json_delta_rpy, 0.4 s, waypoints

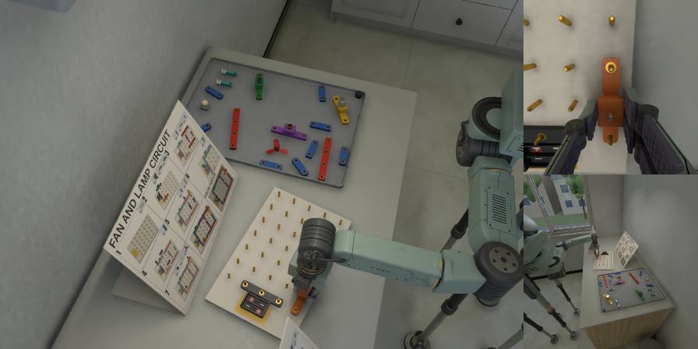R 563 418 46, 0 0 -100, -98 20 0, 27. Base. Camera 554 939 1227, 14 -56 -82, -96 -28 3

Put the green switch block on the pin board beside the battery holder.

{"arm": {"position": {"x": 0.5, "y": -2.5, "z": 30.9}, "rotation": {"roll": 0.1, "pitch": 0.1, "yaw": 0.0}, "grip": 0.31}}
